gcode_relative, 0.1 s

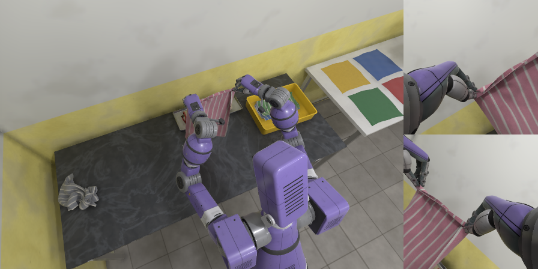R 643 -108 495, 56 26 -79, 71 33 62, 0, tips 15 39 125, 22 48 125, 3 47 125, -13 47 121. L 639 123 496, 61 1 -79, -79 -1 -61, 0, tips 16 -40 125, 24 -53 126, 4 -49 125, -13 -47 122. Base. Camera 47 309 1308, 45 -18 -87, -37 -93 0

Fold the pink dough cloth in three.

T1 G91 G1 X0.0 Y0.0 Z0.0 A0.0 B0.0 C0.0 S0.3
M100 (base) -0.3 -0.7 0.0
